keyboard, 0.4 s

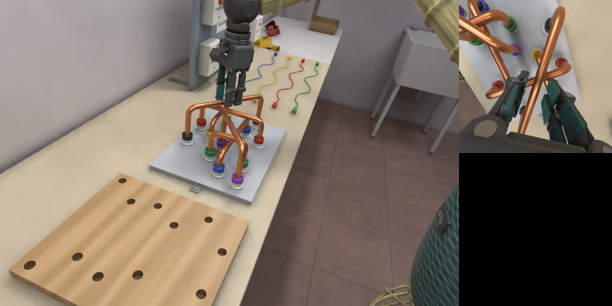R 43 361 778, -1 100 -1, -53 0 85, 34. Camera 479, 7 58 81, 99 -12 0

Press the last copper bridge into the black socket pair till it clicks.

> d15 r65 s12 z41
